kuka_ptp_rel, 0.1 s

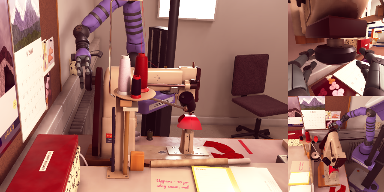R joints -22 6 -28 125 66 48 -102, 506 120 1113, 39 60 -69, 48 50 72, 111, tips 18 -62 147, 18 65 147, -18 61 147, -18 -61 147. Torso joints 555. Camera 1263 1132 1515, -70 -62 -35, -67 74 5

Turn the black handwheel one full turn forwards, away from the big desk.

PTP_REL {A1 -2.36, A2 1.93, A3 -0.01, A4 -5.73, A5 -11.15, A6 3.96, A7 12.57}
GRIP(106.4)
